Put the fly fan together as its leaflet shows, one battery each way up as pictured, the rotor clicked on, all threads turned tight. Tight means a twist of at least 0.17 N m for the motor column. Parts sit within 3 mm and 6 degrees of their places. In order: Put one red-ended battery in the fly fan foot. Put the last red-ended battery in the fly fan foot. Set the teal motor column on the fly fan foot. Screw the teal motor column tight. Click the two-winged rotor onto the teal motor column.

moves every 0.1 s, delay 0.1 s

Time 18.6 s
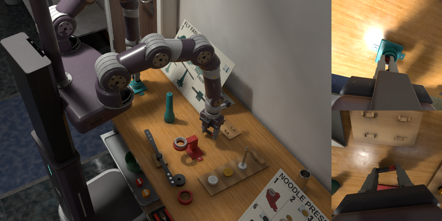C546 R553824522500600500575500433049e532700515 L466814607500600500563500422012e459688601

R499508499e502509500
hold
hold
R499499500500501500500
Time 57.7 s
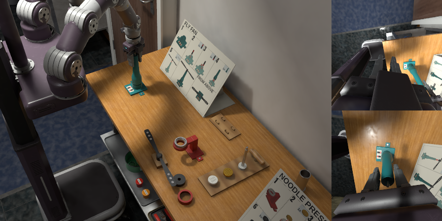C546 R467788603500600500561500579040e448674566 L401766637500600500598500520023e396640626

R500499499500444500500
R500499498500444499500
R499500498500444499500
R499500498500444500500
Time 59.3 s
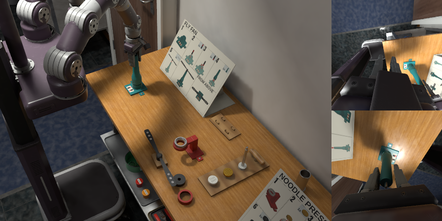C546 R467788603500600500456500410040e449674566 L401766637500600500598500520023e396640626

R499499498500444499500
R500499498500444500500
R500499499500444500500
R500499499500444500500
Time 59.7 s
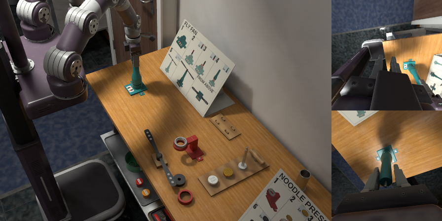C546 R467788603500600500538500407040e449674566 L401766637500600500598500520023e396640626

R499499499500456499500
R499499499501478500500
hold
R500499498
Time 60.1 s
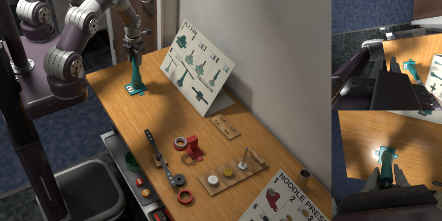C546 R467788604500600500578500438040e448674566 L401766637500600500598500520023e396640626

R500499498500501500460
hold
hold
hold
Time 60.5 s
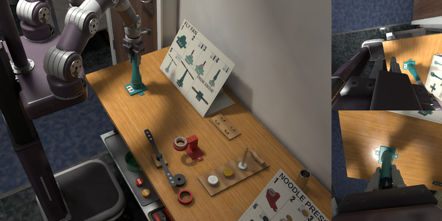C546 R467788603499600500578501437029e449674566 L401766637500600500598500520023e396640626

R500499499500513500500
R500499499500535500500
R500499498500550500500
R501500498500555500500
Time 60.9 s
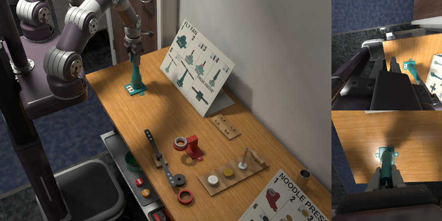C546 R467788604500600500553500415029e448674566 L401766637500600500598500520023e396640626

R501500498500556500500
R501500498500556501500
R501500497500556501500
R501500497500556500500
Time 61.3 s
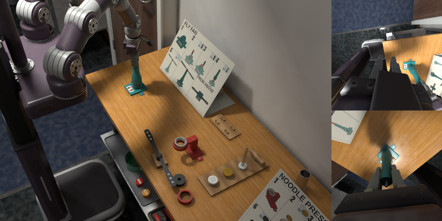C546 R467788604500600500473500404029e448674566 L401766637500600500598500520023e396640626

R501500497500557500500
R501500496500556500500
R500500496500556500500
R500500496500556501500
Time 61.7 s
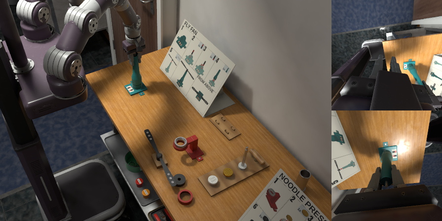C546 R467788604500600501411500455029e448674566 L401766637500600500598500520023e396640626

R500500496500556501500
R499500495500556501500
R499500495499557501500
R499500496499557502500
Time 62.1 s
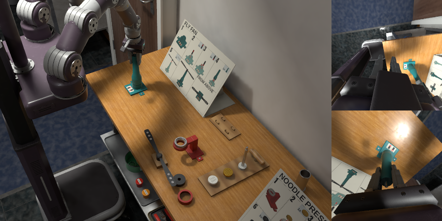C546 R467788604501600501407500536029e448674565 L401766637500600500598500520023e396640626

R498500496500556502500
R498500496500556502500
R498500496501556502500
R498500496501556501500
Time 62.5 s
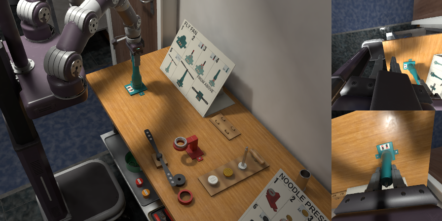C546 R467788604501600500465501594029e448675566 L402766637500600500598500520023e396640626

R498500497501556501500
R498500497501556501500e502498502 Le499501501
R498500497501556501500
R498500498501556501500
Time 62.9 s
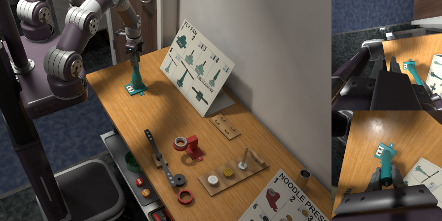C546 R467788604500600499546500589029e448675566 L402766637500600500598500520023e396640626

R498500498501556501500
R498500498501556500500
R498500499501556500500
R499500499501556500500
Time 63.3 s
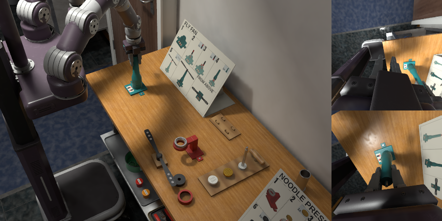C546 R467788603500600500597500526029e449675566 L401766637500600500598500520023e396640626

R499499499501544500500
R499499499500522500500
hold
hold
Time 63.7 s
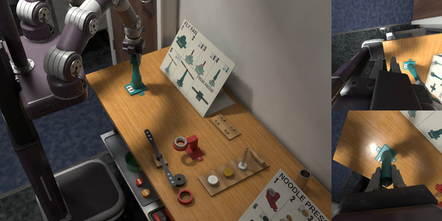C546 R467788603500600500597500476029e448675566 L401766637500600500598500520023e396640626

R500499499500500500511
hold
hold
hold
R499499498500497500500
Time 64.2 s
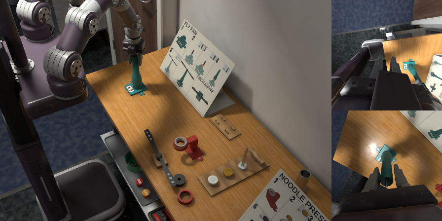C546 R467788604500600500597500476040e448675566 L401766637500600500598500520023e396640626

R499499498500481500500
R499499499500464500500
R500499499500456500500
R500500498500454500500
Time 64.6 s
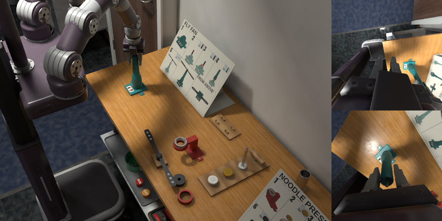C546 R467788604500600500600500503040e448675566 L401766637500600500598500520023e396640626

R500499498501454500500
R500499499501455500500
R500499499500455500500
R499499499500454499500
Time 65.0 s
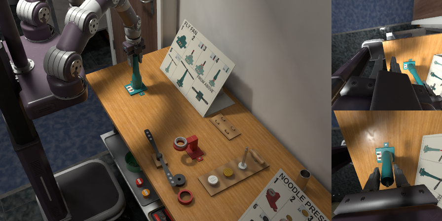C546 R467788603500600500576500565040e449675566 L401766637500600500598500520023e396640626

R499499499500454499500
R500499499500458500500
R500499498500474500500
R500499498500490500500
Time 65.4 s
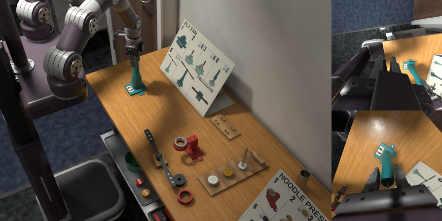C546 R467788604500600500520500598040e448675566 L401766637500600500598500520023e396640626

hold
R499499499500500500460
hold
hold
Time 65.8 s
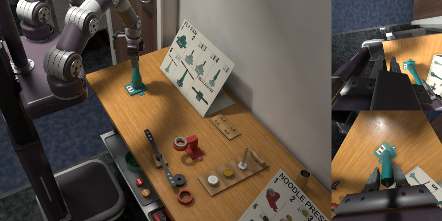C546 R467788604500600500511500599032e448675566 L401766637500600500598500520023e396640626

hold
R499499497500504500500
R499499497500522500500
R499499497500542501500
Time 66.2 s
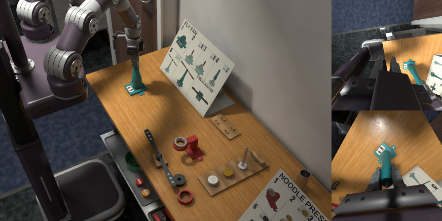C546 R467788604500600500513500599029e448675566 L402766637500600500598500520023e396640626

R499500497500551501500
R499500497500553501500
R499500497500553501500
R499500497500552501500
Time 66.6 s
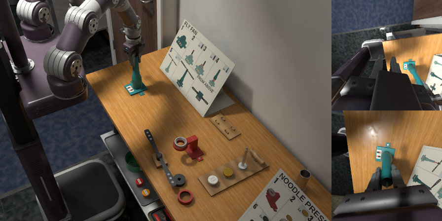C546 R467788604500600500572500569029e448675566 L401766637500600500598500520023e396640626

R499500497500544501500
R499499497500534501500
R499499497500520501500
hold
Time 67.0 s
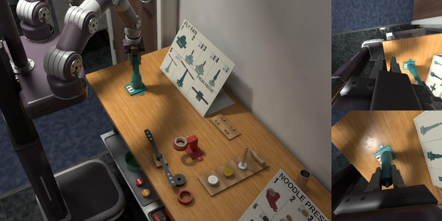C546 R467788604500600500599499513029e448675566 L401766637500600500598500520023e396640626

R499499498
hold
R499499498500502500517
hold
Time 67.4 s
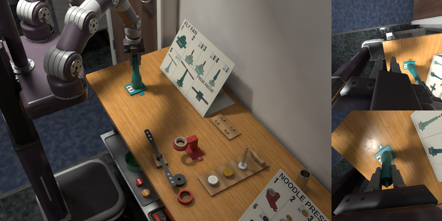C546 R467788604500600500600500508029e448675566 L401766637500600500598500520023e396640626

hold
hold
R500498499
R500488499
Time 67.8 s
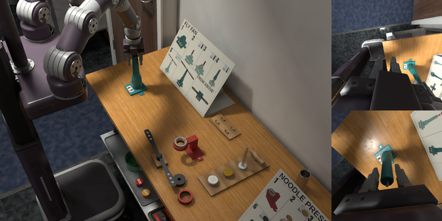C546 R467788603500600500600500507046e448675566 L401766637500600500598500520023e396640626

R500475499
R499464498
R500460495
R504468480499498500500
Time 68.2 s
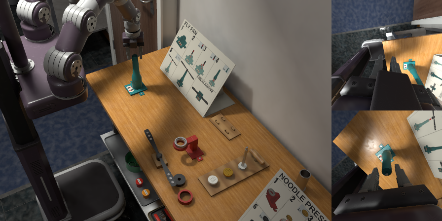C546 R467777603500600501600500507046e447668563 L401766637500600500598500520023e396640626

R509482463499496500504
R512495450499494501500e513478480 Le500500499
R514503445500492501500
R514508443500492500500
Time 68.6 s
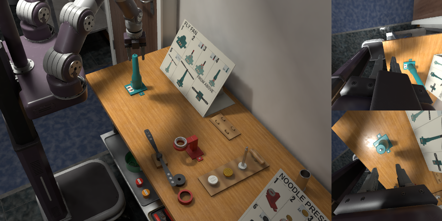C546 R471771588500600501599500513050e449657555 L401766637500600500598500520023e396640626

R513511443499493499500
R513514444499494500500
R514516445499495500500
R515518446499496499500
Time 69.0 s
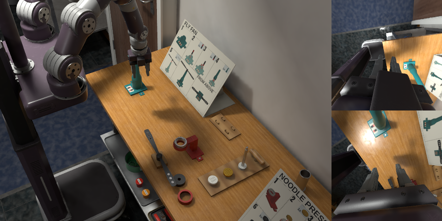C546 R477776565499600501597500523050e457654545 L401766637500600500598500520023e396640626

R514520446499497499500
R514521446499497500500
R514521446499497500500
R514521445499497499500
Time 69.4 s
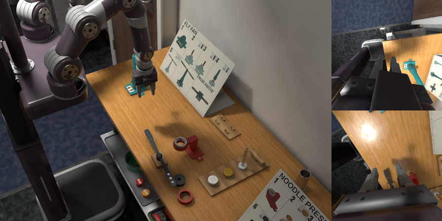C546 R483784543499600501596500528050e468658535 L402766637500600500598500520023e396640626

R513521445500497499500
R513520446500497500500e519520458 Le501500500
R515519447500497500500e511521454 Le501500500
R516519447500497500500e508521453 Le501499500
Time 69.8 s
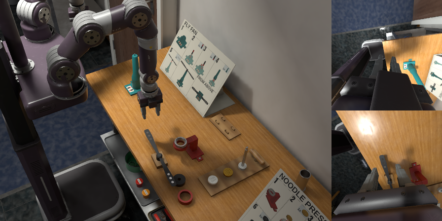C546 R488794520500600500595500532050e479666520 L402766637500600500598500520023e396640626

R516519447500497500500e507521454
R516518448500496500500e504521454 Le501500501
R516518450500497500500e503520457
R513520459500498500500e501523465 Le501500502
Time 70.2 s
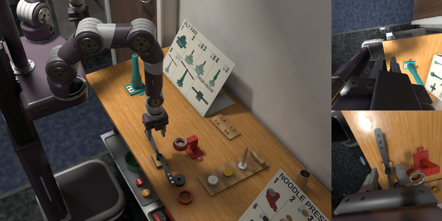C546 R494802498500600500593500537050e485675501 L402766636500600500598500520023e395640625

R510523470500498499500e501525474
R506522483e501523485 Le500500500
R502519493
R500511498500500500500
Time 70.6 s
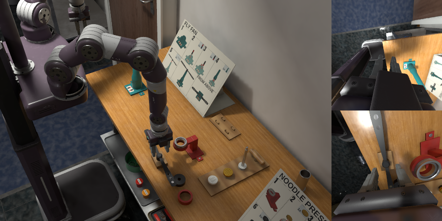C546 R497812488500600500592500539050e486685490 L402766636500600500598500520023e395640626

hold
hold
hold
hold
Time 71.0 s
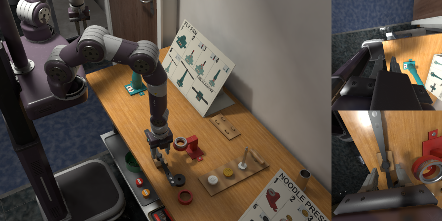C546 R497814488499600500592501539050e486688489 L402766636500600500598500520023e396640626

hold
hold
R499499501
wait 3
R497505502
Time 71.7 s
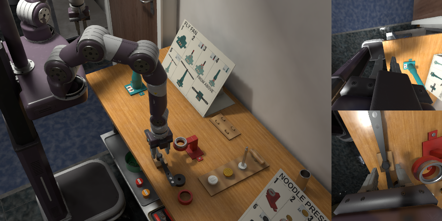C546 R497814488500600500592500539050e486687490 L402766636500600500598500520023e396640626

R495510504500500499500
R496512503e497513503 Le500500501
R498512501
R499512500
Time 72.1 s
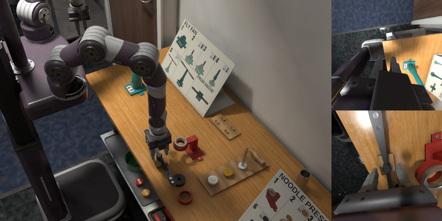C546 R496818489500600500592500539050e486691490 L402766636500600500598500520023e396640626

R499510500
R499506500
hold
hold
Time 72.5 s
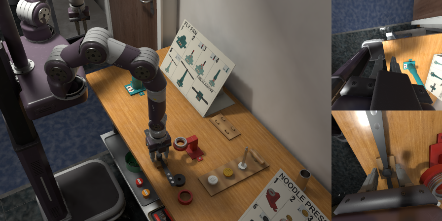C546 R496822489500600500592500539050e486695490 L402766636500600500598500520023e396640626

hold
R499499500500500500460
R499499500500500500460
R499499500500500500462
hold
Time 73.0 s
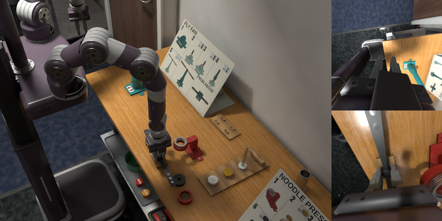C546 R496822489500600500592500539025e486695491 L402766636500600500598500520023e396640626

R499493500
R499483500e491486502
R498476505e487479506
R494473514
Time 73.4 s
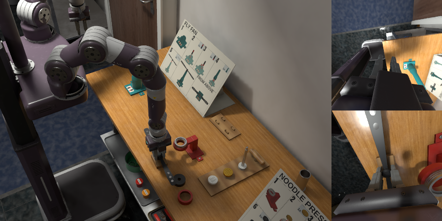C546 R496819489500600500592500539025e485692491 L402766636500600500598500520023e396640626

R490473526
R486475539500499500500
R484476546e486477539
R482475549500498501500e481477541
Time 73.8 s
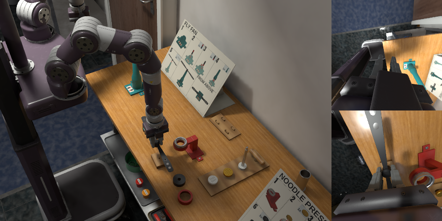C546 R493808500501600500592499539025e481682500 L402766636500600500598500520023e396640626

R481475550e478478541
R481475550500498501500
R482476550
R482477551501499501500
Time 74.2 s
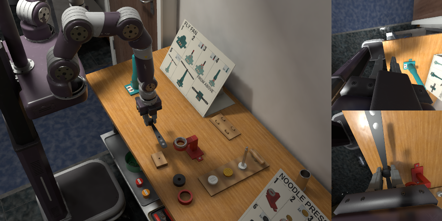C546 R486798520501600499591500541025e472672517 L401766637500600500598500520023e396640626

R481478551501499501500
R481478551
R481479551501498501500
R482479551
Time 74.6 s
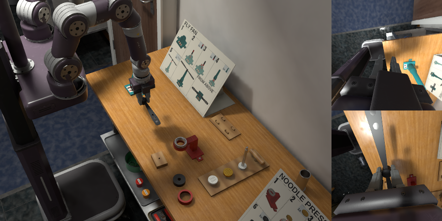C546 R479788542501600499591500542025e461664531 L402766637500600500598500520023e396640626

R482479551
R482479551501499501500
R482479551
R482479551501499501500
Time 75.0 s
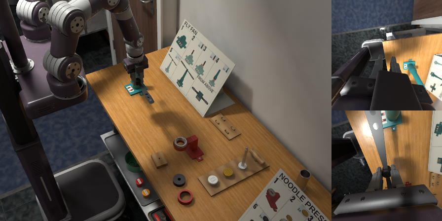C546 R471779564501600499590500544025e451659541 L401766637500600500598500520023e396640626

R482479551501498501500
R482478551
R485481547501499501500
R491485542501498501500
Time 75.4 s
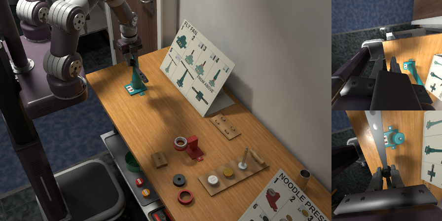C546 R464770586500600499589500546025e443658549 L401766637500600500598500520023e396640626

R499492532
R509501520501499500500
R511504509
R506502502
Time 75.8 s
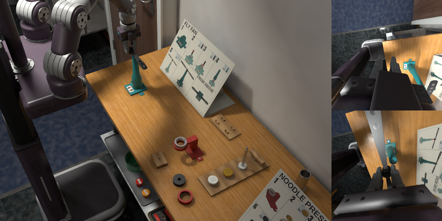C546 R464767600500600499588501548025e442661555 L401766637500600500598500520023e396640626

R501500499
hold
hold
hold
